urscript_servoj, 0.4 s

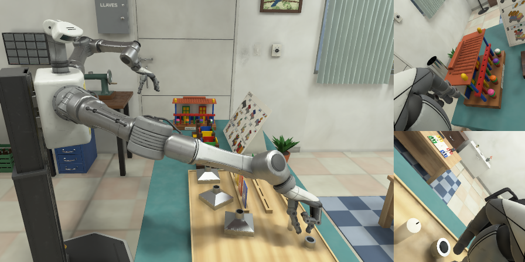R joints 49 83 -71 66 64 -37 35, 634 -799 74, -7 -25 -97, 92 -39 3, 4, tips 16 36 134, 17 65 135, 7 47 80, -11 43 71. L joints 91 96 -77 125 -104 73 -111, 512 331 266, 0 0 -100, -97 -26 0, 104, tips 9 10 133, 25 -112 135, 6 -113 135, -11 -113 131. Torso joints 695. Base. Camera 37 -1272 649, 42 84 -36, 90 -44 1
servoj([0.8472, 1.4477, -1.2390, 1.1604, 1.1178, -0.6377, 0.6023]) # right
rq_move(245) # right
set_thumb([0.016, 0.036, 0.134]) # right
set_index([0.017, 0.065, 0.135]) # right
set_middle([0.007, 0.047, 0.080]) # right
set_ring([-0.011, 0.043, 0.071]) # right
servoj([1.5952, 1.6689, -1.3398, 2.1779, -1.8140, 1.2823, -1.9451]) # left
rq_move(0) # left
set_thumb([0.009, 0.010, 0.133]) # left
set_index([0.025, -0.112, 0.135]) # left
set_middle([0.006, -0.113, 0.135]) # left
set_ring([-0.011, -0.113, 0.131]) # left
set_torso([0.695])
set_base([0.000, 0.000, 0.0000])

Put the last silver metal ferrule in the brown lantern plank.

servoj([0.8442, 1.3672, -1.2420, 1.0509, 1.1242, -0.6126, 0.5720]) # right
rq_move(244) # right
set_thumb([0.016, 0.035, 0.135]) # right
set_index([0.017, 0.066, 0.136]) # right
